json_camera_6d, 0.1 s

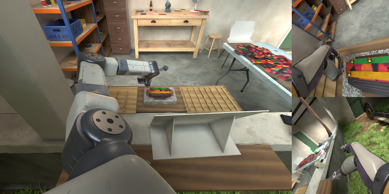R 540 356 105, 30 -38 88, 95 22 -23, 96, tips 15 -12 123, 21 106 124, 4 106 125, -13 107 122, -28 104 102. L 1 -69 908, 0 75 66, 43 60 -68, 2, tips 18 -34 106, 20 -57 108, 7 -45 62, -10 -43 55, -22 -42 50. Base. Head 62 41. Camera 619, 0 -75 -66
{"right": {"position": [0.540, 0.356, 0.105], "rotation": [0.104, -0.901, -0.422, 0.948, 0.219, -0.233], "gripper": 0.096, "thumb": [0.015, -0.012, 0.123], "index": [0.021, 0.106, 0.124], "middle": [0.004, 0.106, 0.125], "ring": [-0.013, 0.107, 0.122], "little": [-0.028, 0.104, 0.102]}, "left": {"position": [0.001, -0.069, 0.908], "rotation": [0.901, -0.283, 0.328, 0.433, 0.596, -0.676], "gripper": 0.002, "thumb": [0.018, -0.034, 0.106], "index": [0.020, -0.057, 0.108], "middle": [0.007, -0.045, 0.062], "ring": [-0.010, -0.043, 0.055], "little": [-0.022, -0.042, 0.050]}, "base": [0.000, 0.000, 0.000], "head": [1.090, 0.722]}

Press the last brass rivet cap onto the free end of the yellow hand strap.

{"right": {"position": [0.540, 0.356, 0.105], "rotation": [0.104, -0.900, -0.422, 0.948, 0.218, -0.233], "gripper": 0.096, "thumb": [0.015, -0.012, 0.123], "index": [0.021, 0.106, 0.124], "middle": [0.004, 0.106, 0.125], "ring": [-0.013, 0.107, 0.122], "little": [-0.028, 0.104, 0.102]}, "left": {"position": [0.058, -0.064, 0.896], "rotation": [0.905, -0.279, 0.321, 0.425, 0.599, -0.678], "gripper": 0.000, "thumb": [0.019, -0.042, 0.103], "index": [0.020, -0.049, 0.104], "middle": [0.007, -0.046, 0.062], "ring": [-0.010, -0.044, 0.055], "little": [-0.022, -0.042, 0.050]}, "base": [0.000, 0.000, 0.000], "head": [1.090, 0.722]}
